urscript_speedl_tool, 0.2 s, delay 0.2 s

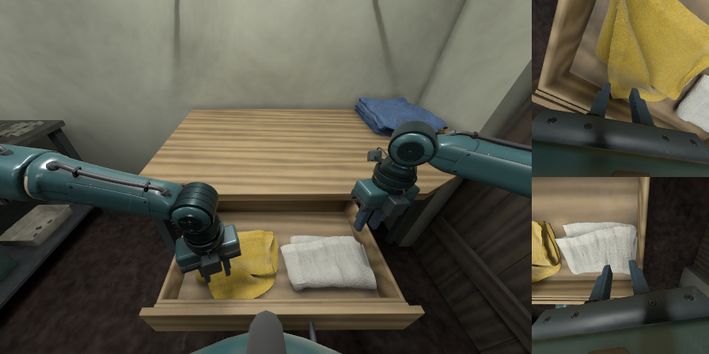R 231 368 296, -5 100 0, 98 5 19, 29. L -107 438 218, 1 100 0, 94 -1 33, 33. Base. Head 0 38. Camera 1181, 0 62 79, 100 0 0

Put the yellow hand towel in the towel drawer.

speedl(in_tool([0.000, 0.000, 0.000, 0.00, 0.00, 0.00]), a=5) # right
rq_move(188) # right
speedl(in_tool([-0.015, -0.008, 0.059, -0.01, 0.00, 0.04]), a=5) # left
rq_move(179) # left
set_base([0.000, 0.000, 0.00])
set_head([0.00, 0.00])
